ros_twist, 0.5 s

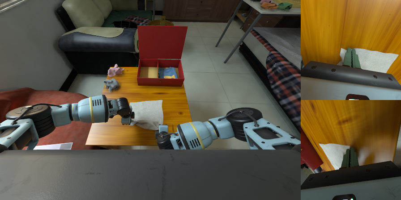R 391 -73 560, 57 -1 -82, -82 2 -57, 2. L 452 142 554, 0 -1 -100, 100 -1 0, 2. Base. Head 0 58. Camera 206 0 1217, 53 0 -85, 0 -100 0

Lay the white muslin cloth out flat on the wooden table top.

right_twist: {linear: {x: 0.000, y: 0.000, z: 0.000}, angular: {x: 0.00, y: 0.00, z: 0.00}}
right_gripper: {position: 0.005}
left_twist: {linear: {x: -0.003, y: 0.001, z: 0.024}, angular: {x: -0.01, y: -0.25, z: 0.00}}
left_gripper: {position: 0.020}
cmd_vel: {linear: {x: 0.000, y: 0.000}, angular: {z: 0.000}}
head: {pan: 0.00, tilt: 0.00}
